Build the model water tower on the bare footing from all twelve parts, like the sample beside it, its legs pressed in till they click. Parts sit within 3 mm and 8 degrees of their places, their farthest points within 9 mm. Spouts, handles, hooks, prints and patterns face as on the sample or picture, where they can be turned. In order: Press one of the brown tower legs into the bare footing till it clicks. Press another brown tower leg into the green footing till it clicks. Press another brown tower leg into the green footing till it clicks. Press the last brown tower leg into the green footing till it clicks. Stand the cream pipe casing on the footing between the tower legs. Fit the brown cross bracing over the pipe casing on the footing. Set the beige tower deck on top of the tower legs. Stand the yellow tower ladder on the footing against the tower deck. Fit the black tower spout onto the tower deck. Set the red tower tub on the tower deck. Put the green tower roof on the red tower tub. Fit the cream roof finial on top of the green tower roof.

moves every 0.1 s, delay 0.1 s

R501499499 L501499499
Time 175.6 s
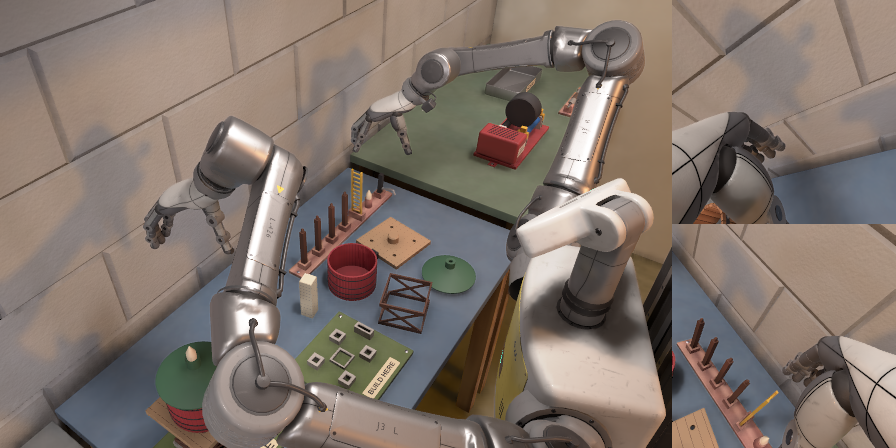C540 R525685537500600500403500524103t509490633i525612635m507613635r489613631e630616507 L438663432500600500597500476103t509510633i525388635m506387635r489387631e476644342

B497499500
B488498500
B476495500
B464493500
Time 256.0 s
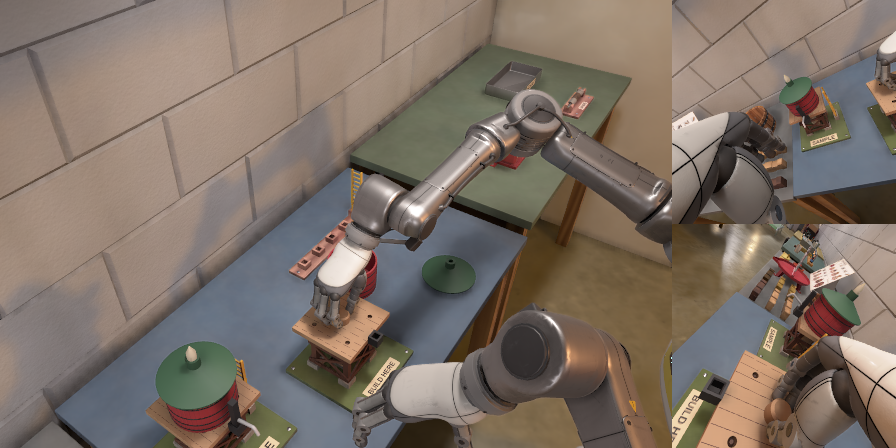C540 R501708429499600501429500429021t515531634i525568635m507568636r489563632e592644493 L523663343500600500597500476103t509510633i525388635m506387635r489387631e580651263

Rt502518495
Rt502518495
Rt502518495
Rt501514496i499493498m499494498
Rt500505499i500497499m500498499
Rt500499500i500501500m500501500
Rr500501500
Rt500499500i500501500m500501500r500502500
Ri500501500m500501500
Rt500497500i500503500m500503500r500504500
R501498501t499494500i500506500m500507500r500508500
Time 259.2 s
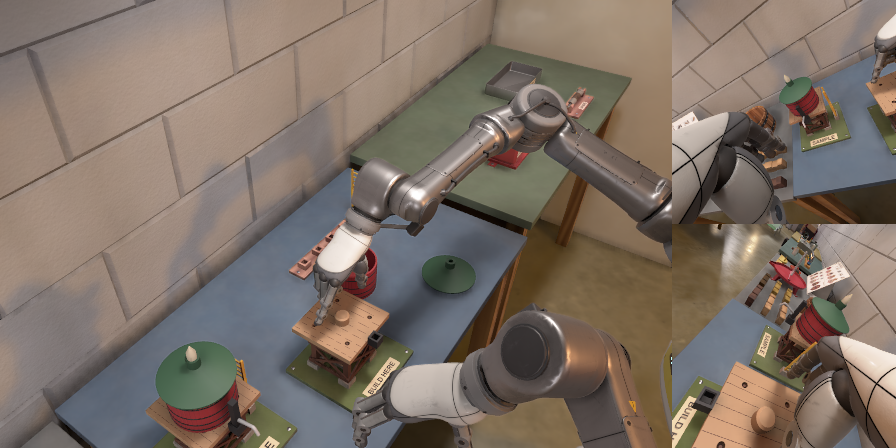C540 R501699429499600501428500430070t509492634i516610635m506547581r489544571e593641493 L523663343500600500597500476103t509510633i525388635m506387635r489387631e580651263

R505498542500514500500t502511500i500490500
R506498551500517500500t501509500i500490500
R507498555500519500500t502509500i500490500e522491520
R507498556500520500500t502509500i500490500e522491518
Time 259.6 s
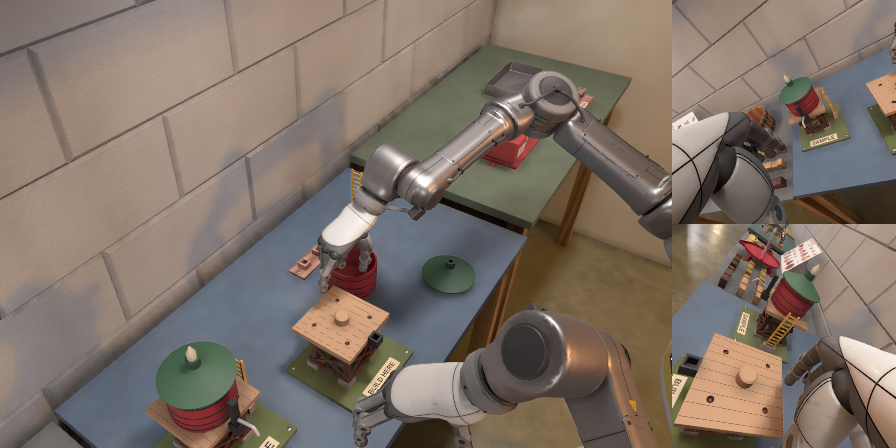C540 R502699447499600500415499447051t511505634i516598636m506547581r489544571e600638501 L523663343500600500597500476103t509510633i525388635m506387635r489387631e580651263

R507498556500519500500t502509500i500489500e521494517
R507499556500519500500t502509500i500490500e519496515
R506499556500519500500t500501500i500497500m500500499
R506498556500519500500t500497500i500499500
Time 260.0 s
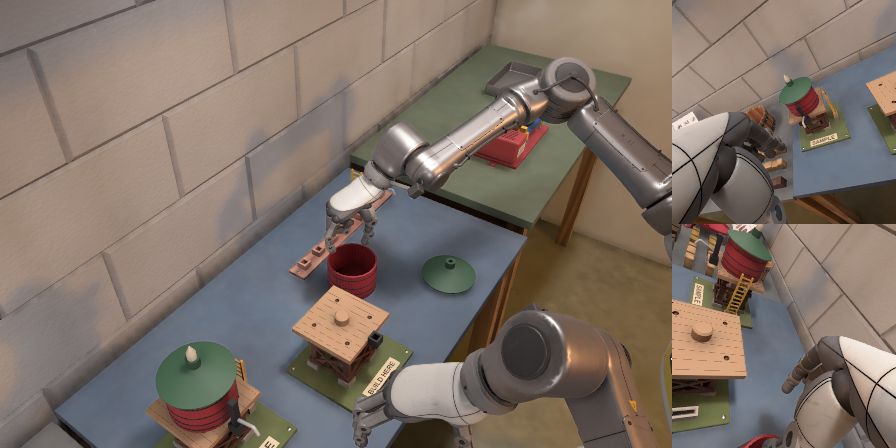C540 R505699471499600500404499473034t513516634i516585636m506547581r489544571e610634508 L523663343500600500597500476103t509510633i525388635m506387635r489387631e580651263

R506498556501519500500t500499500i500498500
R507498556501520499500t500502500e512499509
R506498555500520500500e510499507
R506498555500519500500t501504500e508501506
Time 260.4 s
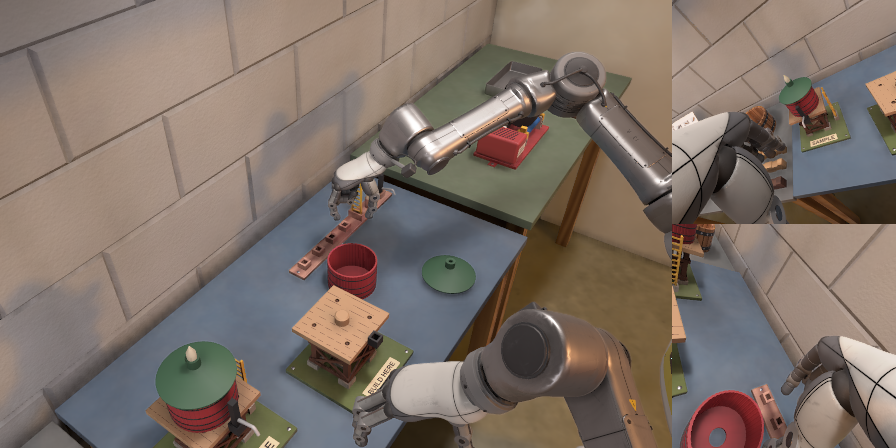C540 R507698494500600500400500501034t513515634i516583636m506547580r489544571e618634514 L523663343500600500597500476103t509510633i525388635m506387635r489387631e580651263

R507499556501519500500t500504499i500495499e506503506
R506498555501519500500t500499500i500499500e504503504
R506498555501519500500t500501500i500501500e502505504
R506498555500519500500e498505502
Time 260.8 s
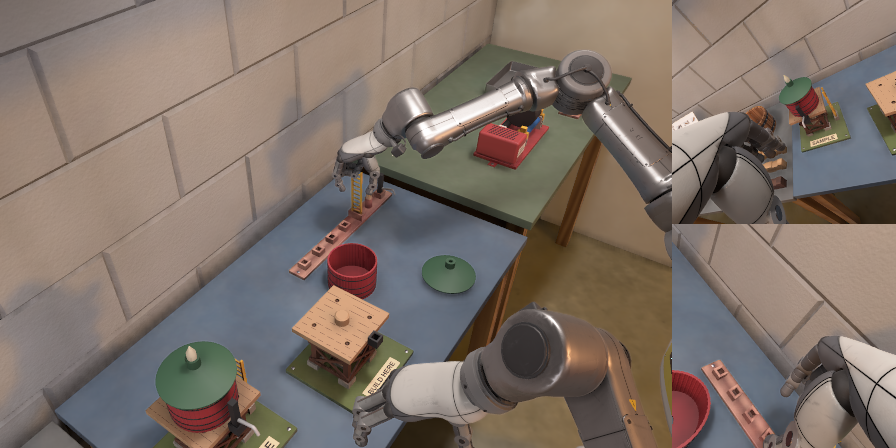C540 R509698517500600500404500528030t513518634i517581635m506547580r489544571e622634517 L523663343500600500597500476103t509510633i525388635m506387635r489387631e580651263

R506498555500519500500
R506498550501518500500
R505499539501514500500
R503499526501509500500
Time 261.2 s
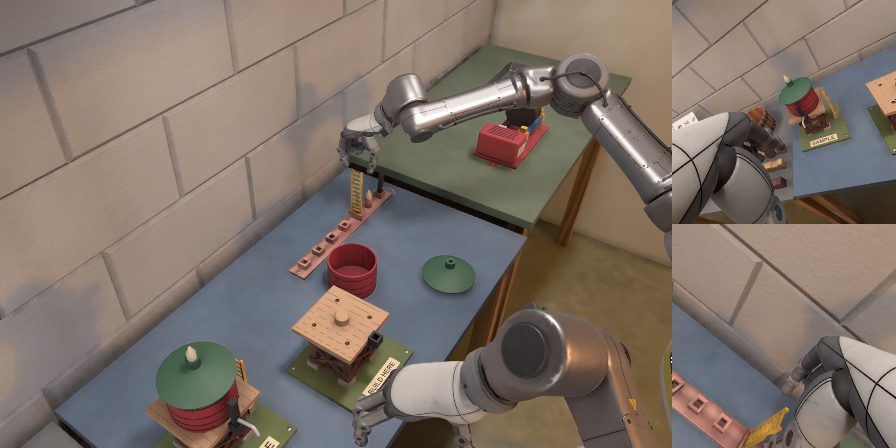C540 R511697540500600500415500552030t513519634i516583636m506547580r489544571e622637519 L523663343500600500597500476103t509510633i525388635m506387635r489387631e580651263

R502499512501504500500
hold
hold
R501498498500500500500
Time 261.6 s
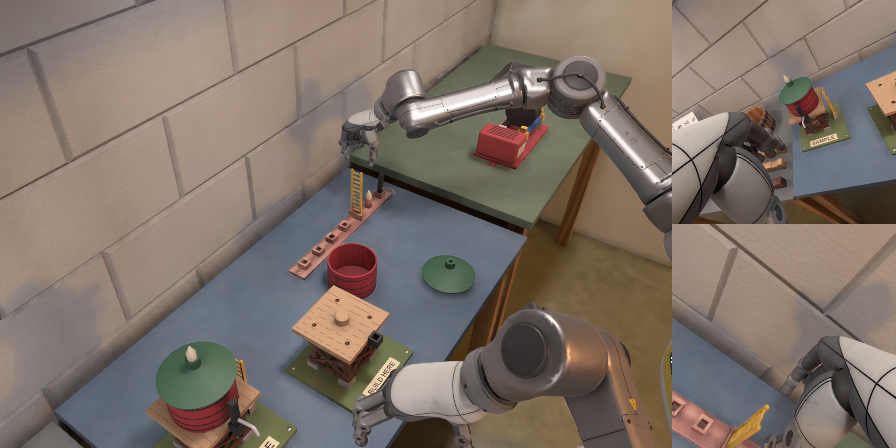C540 R511698545500600500418500557030t513519634i517583636m506547580r489544571e622638519 L523663343500600500597500476103t509510633i525388635m506387635r489387631e580651263

hold
R500501499t501502500i500497500
R499507498t500501500i500499500
R498514496t500506499i500494499m500500499r500500499
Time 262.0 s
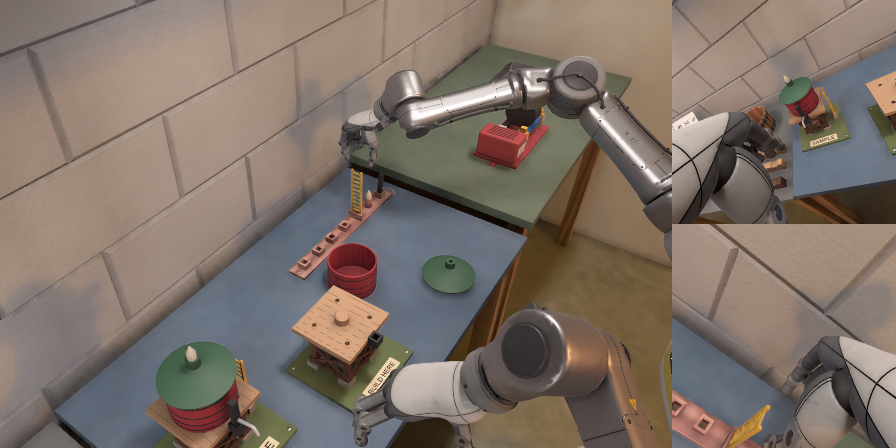C540 R511698544500600500418500557028t513519634i517582636m506547580r489544571e621638519 L523663343500600500597500476103t509510633i525388635m506387635r489387631e580651263

R499519497t500501500i499498500m500500501r501500500e493505498
R501521498t500501500i500498500m500500501
R502519499t500506499i500494499m500500499r500500499
R502514500t500501500i500498500m500500501r499500500
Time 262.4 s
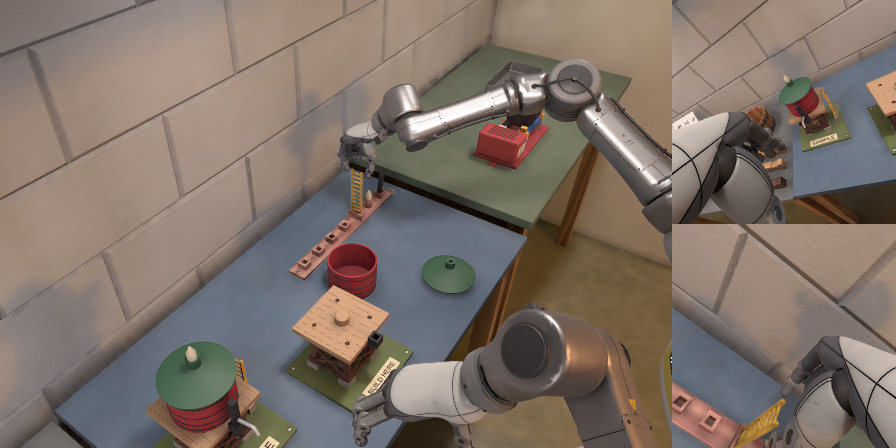C540 R510706543500600500418500557025t514522634i516579635m507547580r490544571e620640519 L523663343500600500597500476103t509510633i525388635m506387635r489387631e580651263

R501507500t501503500i500496500
R501502500t500502501m500500501r500500501
Ri500496500
Rt501504500i500496500
